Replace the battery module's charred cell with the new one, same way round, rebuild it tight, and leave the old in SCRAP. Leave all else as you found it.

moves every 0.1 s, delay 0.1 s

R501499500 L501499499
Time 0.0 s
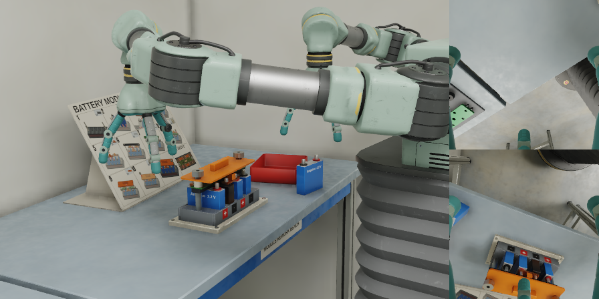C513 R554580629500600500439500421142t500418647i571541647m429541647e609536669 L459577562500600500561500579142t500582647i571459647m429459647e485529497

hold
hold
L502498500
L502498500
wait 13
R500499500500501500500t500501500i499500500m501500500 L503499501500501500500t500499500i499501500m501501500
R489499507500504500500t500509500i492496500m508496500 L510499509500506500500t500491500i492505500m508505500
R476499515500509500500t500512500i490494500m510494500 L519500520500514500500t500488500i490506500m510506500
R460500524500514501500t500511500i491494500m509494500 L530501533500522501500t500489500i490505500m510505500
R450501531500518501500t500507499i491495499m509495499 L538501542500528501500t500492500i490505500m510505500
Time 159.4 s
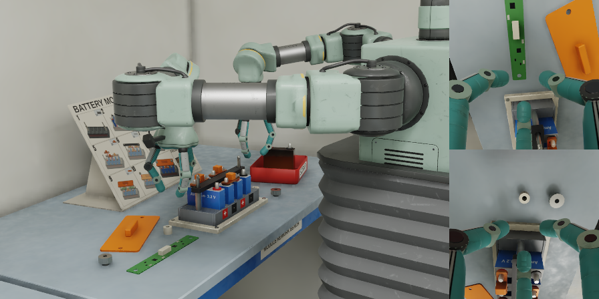C513 R517605674500600499567500426040t500472646i524515647m475514647e587535674 L470602582493600502402493519040t500528646i524486647m476486647e467543509

R505528506500456501500 L492535472501528502500
R504526503501462500500 L495532482501516501500
R502520501501469500500 L498527490
R502513500500479500500 L500517497
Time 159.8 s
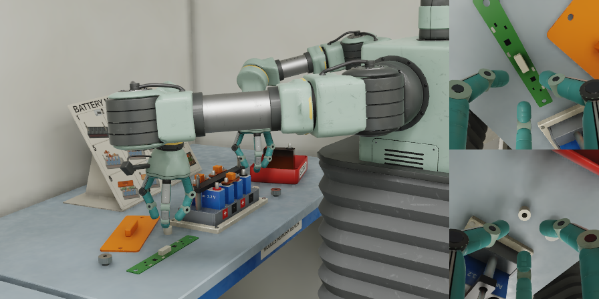C513 R518615677500600499595500470040t500472646i524515647m475514647e587540674 L467615573492600505414490550040t500528646i524486647m476486647e467549499

R501506500 L501508499
hold
hold
hold
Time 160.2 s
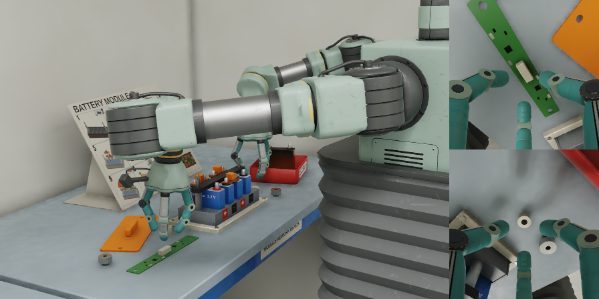C513 R518617677500600499599500483040t500472646i524515647m475514647e587541674 L467618572492600505414490550040t500528646i524486647m476486647e467550499

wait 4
L502508501t500499500i498501499m502501499
L502518501t500496499i494504498m506504498
L502524501t500497500i497502500m503502500
L501522500i498501500m502501500
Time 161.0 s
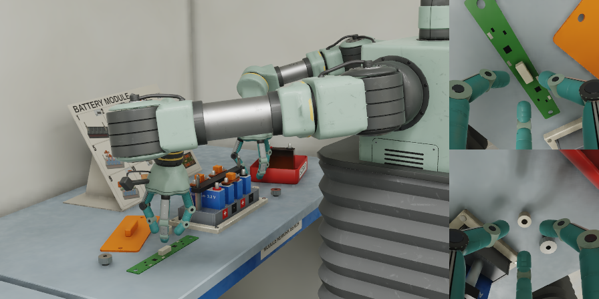C513 R518617677500600499599500483040t500472646i524515647m475514647e587541674 L467622573492600505414490550033t500525646i521488646m479488646e467553500

L501517500t500495499i495503498m505503498
L501512499t500499500i499500500m501501500
L502506499t500497499i495502499m505503499
L502502499t500500501i500500501m500500501
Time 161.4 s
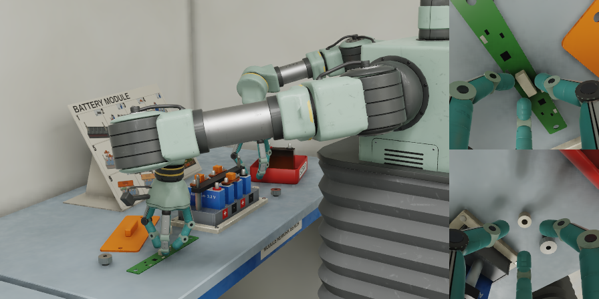C513 R518617677500600499599500483040t500472646i524515647m475514647e587541674 L467629573492600505414490550027t500522646i518489645m482490645e468556500

Lt500501501i502499501m498499501
Li504498502m496497502
Li505497502m495497502
Lt500496500i500500502m501500502
Lt500495500i498501501m502501501
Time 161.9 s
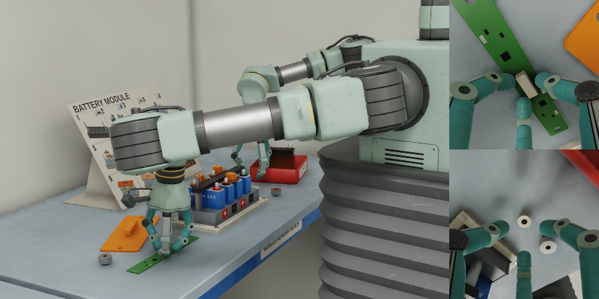C513 R518617677500600499598500483040t500472646i524515647m475514647e587541674 L467629573492600505414490550026t500522647i517490646m483490646e468556500

L502501500t500495500m503502501
L501502500t500495500i496502500m504502500
Lt500499500i498501500m502501500
L501502499t500496498i496502498m504502498
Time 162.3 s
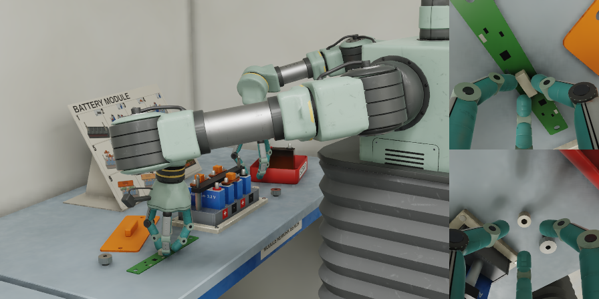C513 R518617677500600499599500483040t500472646i524515647m475514647e587541674 L467628573492600505414490550018t500518647i515492646m486492646e468556501

Lt500492495i492505495m509505495
L501502499t500489494i489507493m512507493
Li490506495
hold
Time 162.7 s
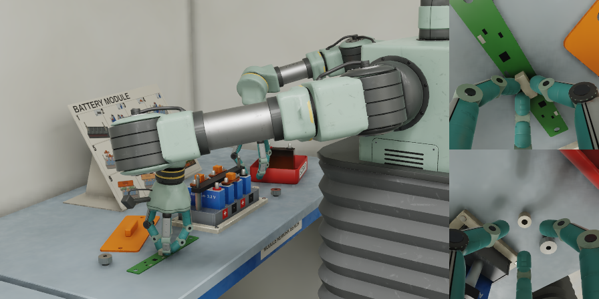C513 R518618677500600499599500483040t500472646i524515647m475514647e587541674 L467629573492600505414490550009t500516645i509492643m492492643e468557501

hold
L502494499t500491496
L501487499
L501475501
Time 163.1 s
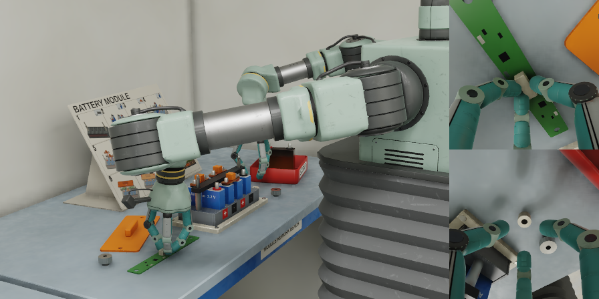C513 R518617677500600499598500483040t500472646i524515647m475514647e587541674 L467628573492600505414490550009t500516645i507492643m493492643e468556500

L501465502
L504453507
L506444512
L511439521
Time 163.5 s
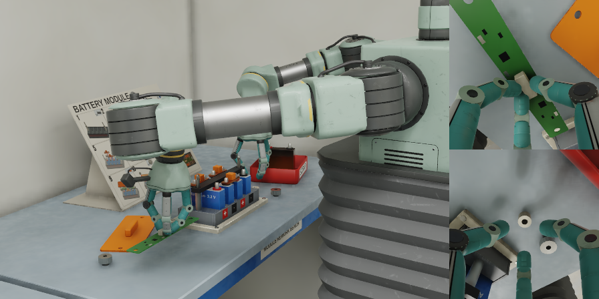C513 R518617677500600499598500483040t500472646i524515647m475514647e587541674 L468610576492600505414490550009t500516645i507492643m493492643e467547502

L514441529
L518448538
L521455545
L524464551
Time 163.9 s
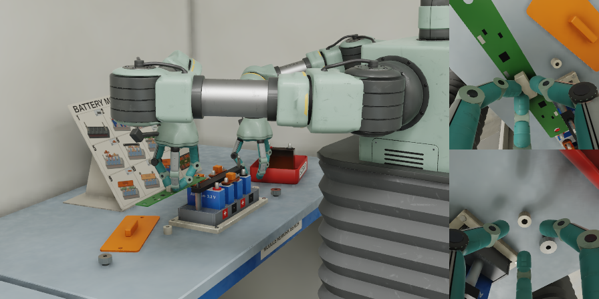C513 R518617677500600499598500483040t500472646i524515647m475514647e587541674 L474594587492600505414490550009t500516645i507492643m493492643e467536515

L526471555500499500500
L527480558
L528486559
L528494560
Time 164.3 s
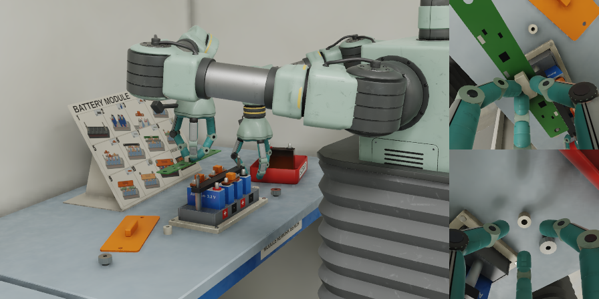C513 R518618677500600499598500483040t500472646i524515647m475514647e587541674 L484585611492600505414491550009t500516645i507492643m493492643e473530537

L528500559
L527506557
L525512552
L519516539
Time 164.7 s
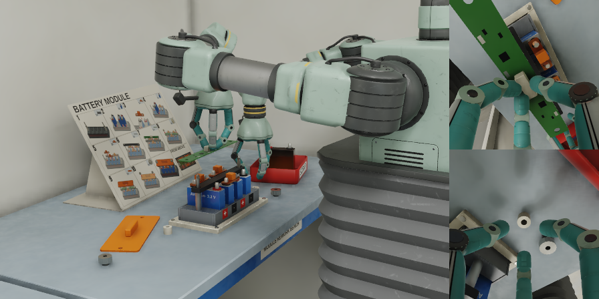C513 R518618677500600499598500483040t500472646i524515647m475514647e587541674 L493587630492600504414491550009t500516645i507492643m493492643e484531558

L513519525
L506518511
L502517503
L500510499
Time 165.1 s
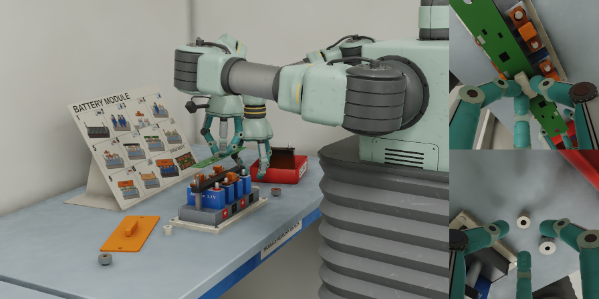C513 R518618677500600499598500483040t500472646i524515647m475514647e587541674 L496595637492600505414491549009t500516645i507492643m493492643e488536564

hold
hold
hold
hold
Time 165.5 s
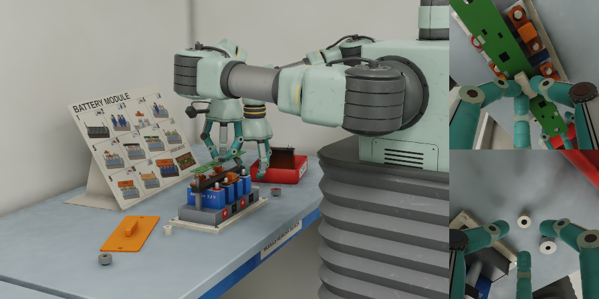C513 R518617677500600499599500483040t500472646i524515647m475514647e587541674 L496596637492600505414490550009t500516645i507492643m493492643e488537564

hold
L500499497
L500499496
hold
hold
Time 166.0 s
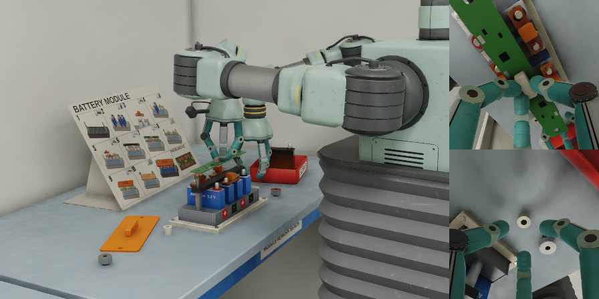C513 R518618677500600499598500483040t500472646i524515647m475514647e587541674 L496596636492600505414490550009t500516645i507492643m493492643e488537564

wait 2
L500499499500499500500
L499500500
L499502500
L500504499
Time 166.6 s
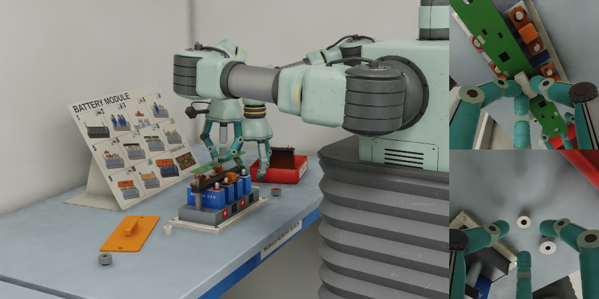C513 R518618677500600499598500483040t500472646i524515647m475514647e587541674 L496597637492600505413491549009t500516645i507492643m493492643e488537564

L501505498
L501505498
L500505498
L500505498
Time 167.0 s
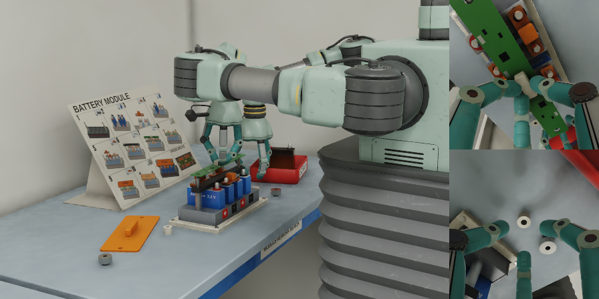C513 R518618677500600499598500483040t500472646i524515647m475514647e587541674 L496599637492600505413491549009t500516645i507492643m493492643e488538564

L500505498
L501505498
L501505498
L501505498
